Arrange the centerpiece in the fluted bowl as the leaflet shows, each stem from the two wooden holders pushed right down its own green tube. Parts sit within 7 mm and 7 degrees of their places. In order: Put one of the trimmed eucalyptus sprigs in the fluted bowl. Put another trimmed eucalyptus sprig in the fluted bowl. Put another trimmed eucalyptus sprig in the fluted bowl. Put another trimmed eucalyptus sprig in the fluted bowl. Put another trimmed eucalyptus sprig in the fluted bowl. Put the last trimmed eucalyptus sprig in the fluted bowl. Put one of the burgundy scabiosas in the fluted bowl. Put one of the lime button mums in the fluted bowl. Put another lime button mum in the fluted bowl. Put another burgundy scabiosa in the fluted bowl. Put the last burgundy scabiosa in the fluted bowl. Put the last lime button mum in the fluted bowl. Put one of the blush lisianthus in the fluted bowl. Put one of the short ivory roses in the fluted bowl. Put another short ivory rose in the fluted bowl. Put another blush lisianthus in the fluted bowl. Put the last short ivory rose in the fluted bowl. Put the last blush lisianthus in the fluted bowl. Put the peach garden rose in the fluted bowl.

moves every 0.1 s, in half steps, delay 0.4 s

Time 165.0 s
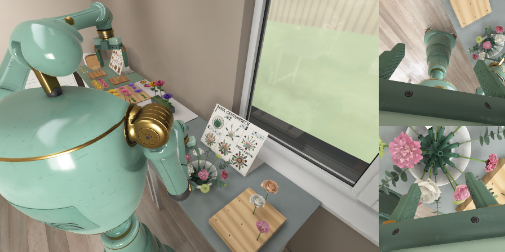C537 R497693428532595502595468499071e482659358 L404584481499600500599501490110e347542438

R584486429509524509500
R586488430508522507507
R587490432508522507500
R588494434508522507500
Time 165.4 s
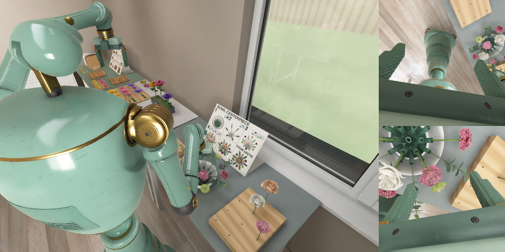C537 R513688412525597504595476481084e487657343 L404584481499600500599501490110e347542438

R589500435508520507500
R590506437508518507500
R589514440508518507500e518488487
R590524442508518507500e517492499
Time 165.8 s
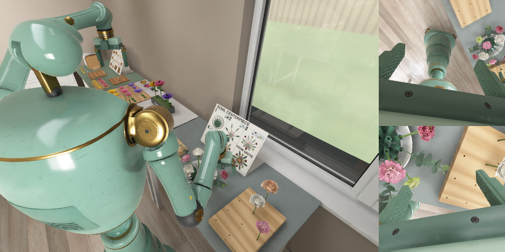C537 R532685397520598506592484464102e492652331 L404584481499600500599501490110e347542438

R584542449507518505500
R571558459506516504500
R549570472505512502500
R526574485503508501500
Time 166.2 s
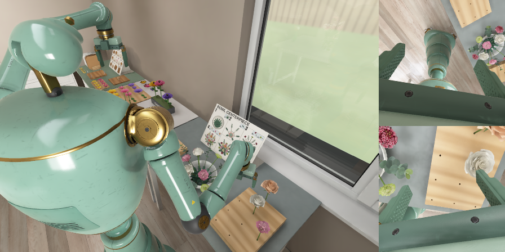C537 R551687384514599510587492450102e496648326 L404584481499600500599501490110e347542438

R510568493502506499500
R502554499
R496532502
R496512502
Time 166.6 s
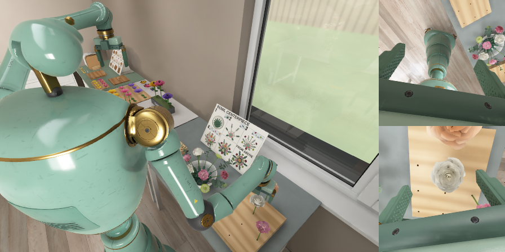C537 R567699374511599513581499441102e500647328 L404584481499600500599501490110e347542438

R498502501500500500500
hold
R498498501500500500460
R497498499500500500460
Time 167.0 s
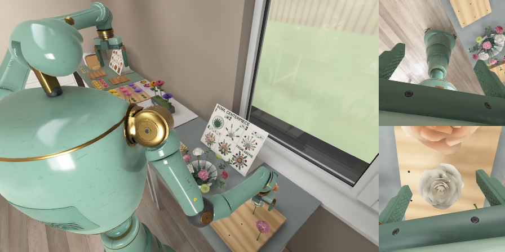C537 R568710373511598514579500439102e499649331 L404584481499600500599501490110e347542438

R499500498500500500460
R500500500500500500460
R500494500500500500490
R500470500500500500490
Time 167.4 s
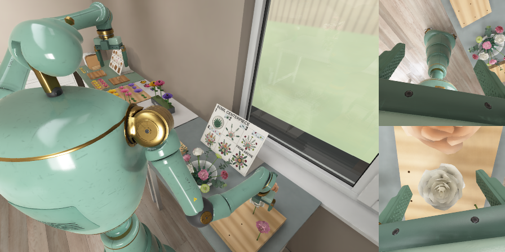C537 R568710374511598514579500439094e499649331 L404584481499600500599501490110e347542438

R501440502500500500490
R497414508e511490490
R490400516502502504500e519488493
R477404535502510510500e526488499
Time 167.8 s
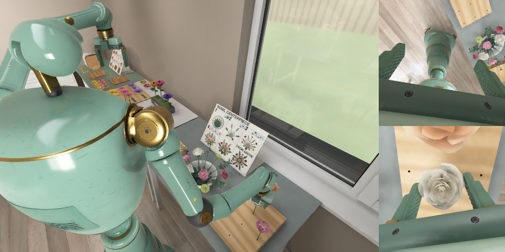C537 R568710373511598514579500439066e499649331 L404584481499600500599501490110e347542438

R464414555506518517500
R449434573508522521500
R438456585509524523500
R433478592508526525500e525496530
